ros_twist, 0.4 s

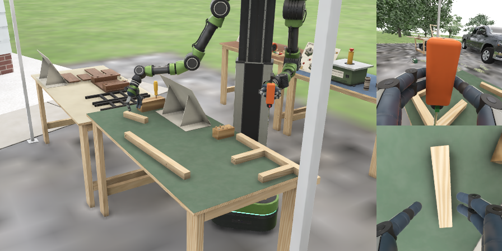R 251 -746 889, 0 0 -100, -90 44 0, 60, tips 0 -39 145, 12 38 147, -12 38 147. L 511 127 1120, 99 5 -9, 5 -100 -1, 35, tips 0 27 145, 12 -25 146, -12 -25 145. Base. Camera 2676 148 1815, -90 -20 -38, -21 98 0

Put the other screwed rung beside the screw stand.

right_twist: {linear: {x: -0.015, y: 0.010, z: -0.076}, angular: {x: 0.00, y: 0.00, z: -0.02}}
right_gripper: {position: 0.060}
right_thumb: {thumb_x: 0.000, thumb_y: 0.000, thumb_z: 0.000}
right_index: {index_x: 0.000, index_y: 0.000, index_z: 0.000}
right_middle: {middle_x: 0.000, middle_y: 0.000, middle_z: 0.000}
left_twist: {linear: {x: 0.000, y: 0.000, z: 0.000}, angular: {x: 0.00, y: 0.00, z: 0.00}}
left_gripper: {position: 0.020}
left_thumb: {thumb_x: 0.000, thumb_y: 0.000, thumb_z: 0.000}
left_index: {index_x: 0.000, index_y: 0.000, index_z: 0.000}
left_middle: {middle_x: 0.000, middle_y: 0.000, middle_z: 0.000}
cmd_vel: {linear: {x: 0.000, y: 0.000}, angular: {z: 0.000}}
